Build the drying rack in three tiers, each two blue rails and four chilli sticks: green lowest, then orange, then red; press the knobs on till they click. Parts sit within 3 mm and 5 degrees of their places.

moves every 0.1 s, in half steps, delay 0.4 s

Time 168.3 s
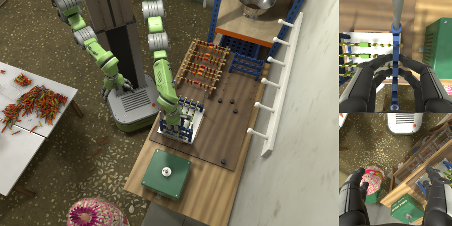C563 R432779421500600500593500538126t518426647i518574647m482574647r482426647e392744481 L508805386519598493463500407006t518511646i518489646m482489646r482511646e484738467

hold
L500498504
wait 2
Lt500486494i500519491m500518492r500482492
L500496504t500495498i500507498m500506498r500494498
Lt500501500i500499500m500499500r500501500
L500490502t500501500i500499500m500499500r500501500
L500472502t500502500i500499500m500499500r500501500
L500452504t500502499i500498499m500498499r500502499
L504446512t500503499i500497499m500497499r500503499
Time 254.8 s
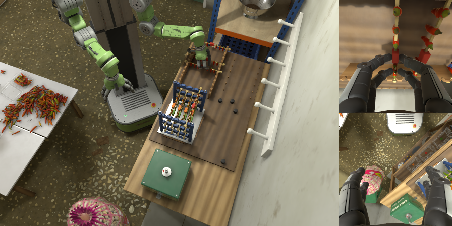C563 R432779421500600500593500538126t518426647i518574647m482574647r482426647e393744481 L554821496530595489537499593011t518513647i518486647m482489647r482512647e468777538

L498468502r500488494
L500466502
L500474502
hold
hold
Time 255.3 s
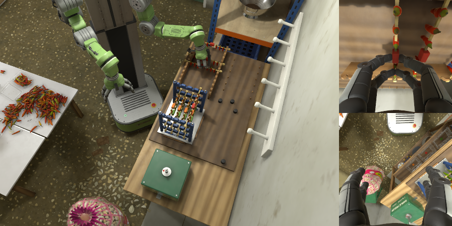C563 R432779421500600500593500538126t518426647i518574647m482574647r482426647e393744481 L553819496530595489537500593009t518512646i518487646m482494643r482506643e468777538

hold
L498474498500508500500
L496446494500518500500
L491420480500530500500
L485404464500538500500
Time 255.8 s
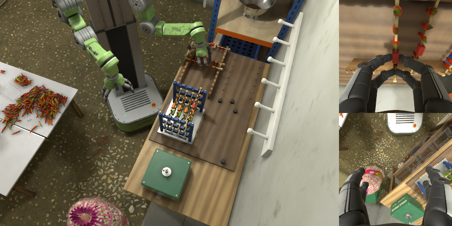C563 R432779421500600500593500538126t518426647i518574647m482574647r482426647e393744481 L554814496530595489537500593009t518512646i518487646m482494643r482506643e469777537

L480400445500542500500
L474404431500544500500
L470410419500546502500
L469420415500544502500
L467426411498544500500
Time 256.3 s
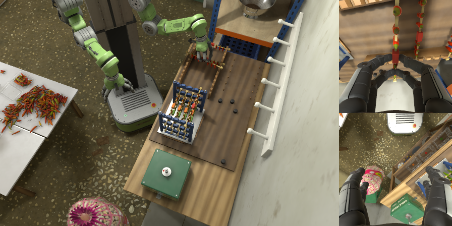C563 R432779421500600500593500538126t518426647i518574647m482574647r482426647e393744481 L552798491528594483555499583009t518512646i518487646m482494643r482506643e474774535

L465430409498544500500
L463436405498544500500
L461444401498544500500
L459454399500544502500
L457462397500544502500
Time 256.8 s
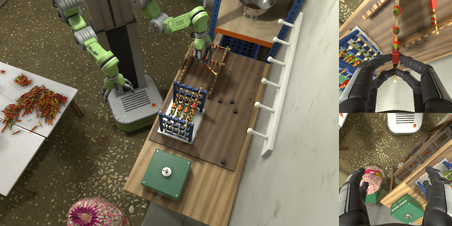C563 R432779421500600500593500538126t518426647i518574647m482574647r482426647e393744481 L544775469518595473584499554009t518512646i518487646m482494643r482506643e485763525

L455476393498544500500
L455492391498544500500
L457508391498544500500
L459520391496544500500
L463532401496540500500
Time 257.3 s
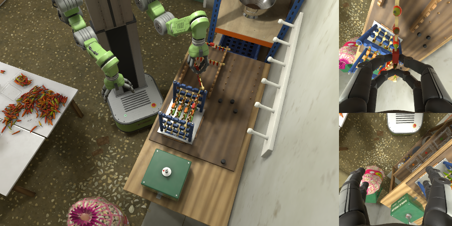C563 R432779421500600500593500538126t518426647i518574647m482574647r482426647e393745481 L533761441505595469599500515009t518512646i518487646m482494643r482506643e493749509

L468540417498534500500
L482548449498524500500
L493554480496512500500
L498560498496504500500
L500558504
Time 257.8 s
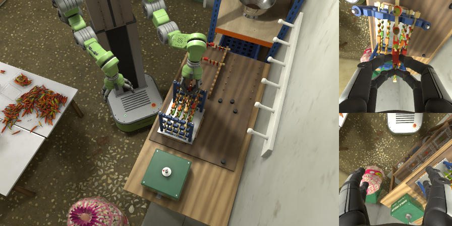C563 R432779421500600500593500538126t518426647i518574647m482574647r482426647e393745481 L521765412492595470597500474009t518512646i518487646m482494643r482506643e496746489

L502544504
L500528502
L500514502
hold
hold
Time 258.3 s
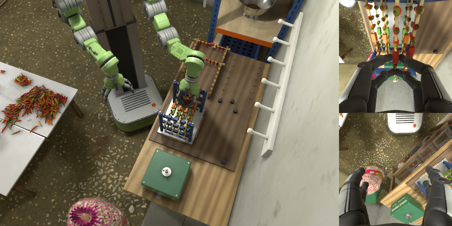C563 R432779421500600500593500538126t518426647i518574647m482574647r482426647e393744481 L518778404488595470593500462009t518512646i518487646m482494643r482506643e495752487

hold
L500500502t500490496i500514494m500509496r500491496
Lt500497499i500505499m500503499r500497499
L498498502t500501500i500499500m500499500r500501500
L498494502t500501500i500499500m500499500r500501500
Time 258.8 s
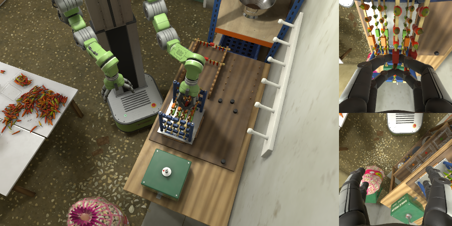C563 R432779421500600500593500538126t518426647i518574647m482574647r482426647e393744481 L518783405488595470593500463008t518512646i518487646m482494643r482506643e495754488

L498478502t500502500i500498500m500498500r500502500
L500462506500498500500
L507462524500490500500
L515470546500482500500m500496501r500504501
L524474575500472500500t500501500m500494502r500505502
L531478599500462500500m500494502r500506502
L537486611500458500500m500495501
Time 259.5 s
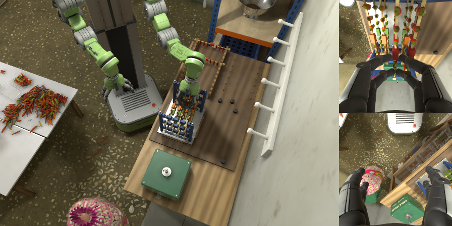C563 R432779421500600500593500538126t518426647i518574647m482574647r482426647e393744481 L518779405488595470593500463014t518515646i518485646m482492644r482508644e495752487

L539496615502456500500m500497501r500503501
L539510613502456500500i500499500
L539522611502456500500
L539532609502456500500r500501500
L539542607502454500500
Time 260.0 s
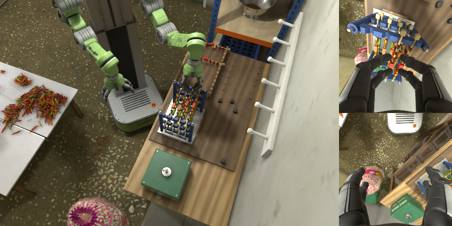C563 R432779421500600500593500538126t518426647i518574647m482574647r482426647e393744481 L526773426498594467600499491015t518516646i518484646m482486646r482514646e494756501

L539548605502454500500
L537552603502456500500
L537554603502456500500
L537556603502456500500
L537558601502456500500
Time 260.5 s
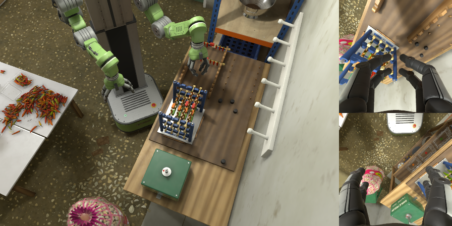C563 R432779421500600501593500538126t518426647i518574647m482574647r482426647e393744481 L537779456511594468595500533016t518516646i518484646m482484647r482516646e487765521

L537556599502454498500
L537556599502454498500
L537558599502456498500
L533554591502460500500
L530548577500464500500
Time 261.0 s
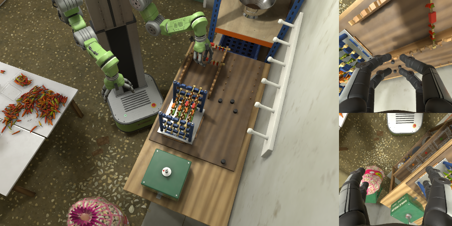C563 R432779421500600500593500538126t518426647i518574647m482574647r482426647e393744481 L548794483522594476573501568016t518516646i518484646m482484647r482516646e477773533

L518540551500476498500
L507530526502488498500
L502516510
hold
hold
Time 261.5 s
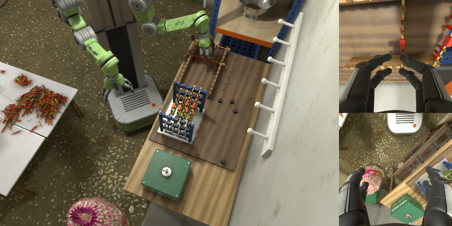C563 R432779421500600500593500538126t518426647i518574647m482574647r482426647e393745481 L558809508529595486542501591016t518516646i518484646m482484647r482516646e471776536

hold
L498516500
L496534500
L496538500
L498530500
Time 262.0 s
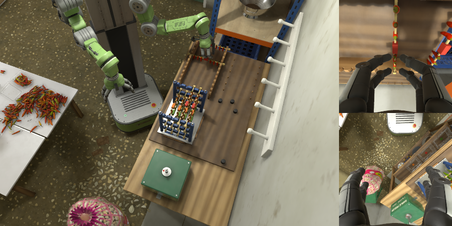C563 R432779421500600500593500538126t518426647i518574647m482574647r482426647e393744481 L560813511530595488537500593016t518516646i518484646m482484647r482516646e469777536

L498518502
L498504502
hold
hold
Lt500498500i500502500m500503500r500498500
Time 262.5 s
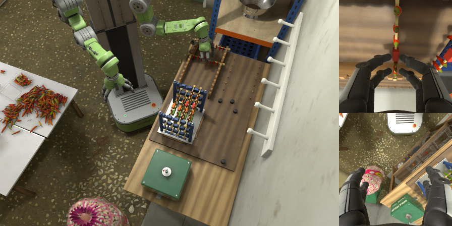C563 R432779421500600500593500538126t518426647i518574647m482574647r482426647e393744481 L559820511530595488537500593016t518516646i518484646m482484647r482516646e468778537

Lt500496500i500504500m500505500r500495500
Lt500496500m500505500
Lt500501500i500504500r500496500
Lt500496499i500506498m500506498r500495498
Lt500490496i500513494m500512494r500488494
L498496502t500485493i500518491m500517491r500483491
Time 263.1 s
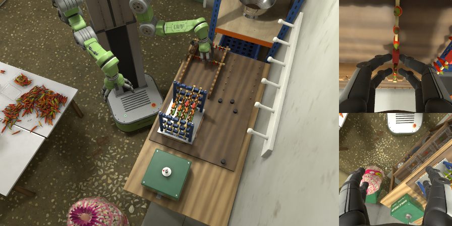C563 R432779421500600500593500538126t518426647i518574647m482574647r482426647e393744481 L559821511530595488537500593012t518514647i518486646m482487647r482513647e467778537

L498484502m500513493r500487493
L498472502t500486494i500518492m500513494r500487494
L498468502
L498470500
L500480500
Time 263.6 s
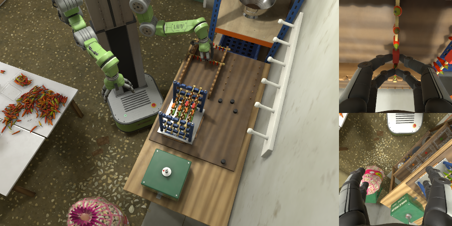C563 R432779421500600500593500538126t518426647i518574647m482574647r482426647e393745481 L559821511530595488537500593008t518512646i518488646m482495644r482506643e467778537

hold
hold
hold
L496474500500506500500
L492448492500516500500
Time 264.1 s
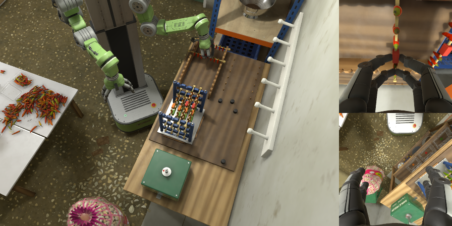C563 R432779421500600500593500538126t518426647i518574647m482574647r482426647e393744481 L559814511530594488537500593008t518512646i518488646m482495644r482506644e469777536

L487424474500526500500
L479410453500534500500
L472410435500538500500
L468416423500540502500
L465422415500540502500
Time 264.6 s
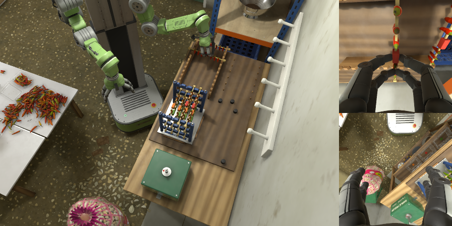C563 R432779421500600500593500538126t518426647i518574647m482574647r482426647e393744481 L558807509529595486545499589008t518512646i518488646m482495644r482506644e470776536

L463428411498540500500
L459434409498542500500
L457436407500542502500
L455440405500540502500
L455444405498540500500
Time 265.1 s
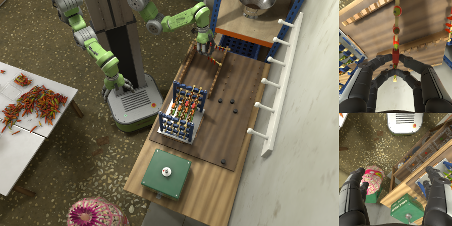C563 R432779421500600500593500538126t518426647i518574647m482574647r482426647e393744481 L550784489523595477573499568008t518512646i518488646m482495644r482506644e479770532

L453450403498540500500
L449456400498540502500
L447466398498540502500
L447474396498540500500
L445484394498540500500
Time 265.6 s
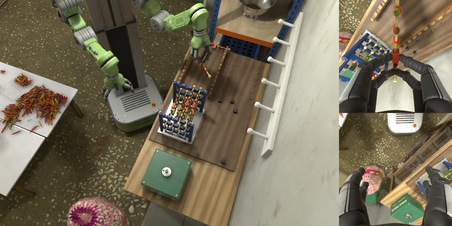C563 R432779421500600500593500538126t518426647i518574647m482574647r482426647e393744481 L538768463512595471593499536008t518512646i518488646m482495644r482506644e486758524

L445494396498540500500
L445506396498540500500
L445514396498540500500
L451526406498536500500
L458536421496532500500
